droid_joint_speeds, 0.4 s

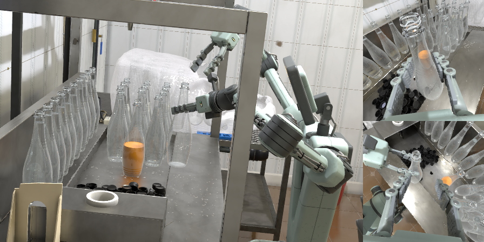R joints 144 49 -87 98 -59 86 -160, 471 -122 1212, 49 41 -76, 64 -76 0, 58. L joints 129 47 -98 126 -108 38 -123, 521 -37 1083, 64 -67 -37, -73 -69 0, 45. Torso joints 243. Camera 492 1729 1494, 2 -97 -25, -99 -4 9

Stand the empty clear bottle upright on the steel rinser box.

[0.02, 0.01, 0.02, -0.03, 0.02, 0.05, -0.01, 0.50, 0.26, 0.37, -0.02, 0.04, 0.17, 0.41, -0.03, 0.63, 0.000]
